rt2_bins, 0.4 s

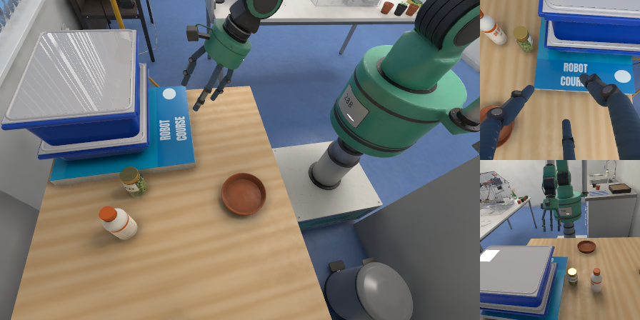R 715 -10 244, 47 -1 -88, 64 -69 34, 92. Camera 746 496 690, -19 -51 -84, -97 21 10

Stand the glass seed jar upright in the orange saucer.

0 141 175 113 108 100 173 72
